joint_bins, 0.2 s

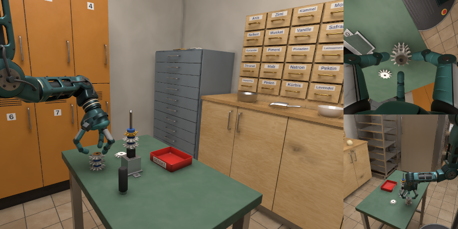R joints -25 -7 96 -40 -93 -84, 335 43 72, 0 0 -100, -32 95 0, 55, tips 0 -36 142, 31 18 142, -31 18 142. Torso joints 812. Base. Camera 25 -658 391, 68 69 -23, 72 -69 4

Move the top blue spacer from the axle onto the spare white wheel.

142 125 160 126 114 98 85 128 128 128 126 127 125 130 127 125 128 128 128 128
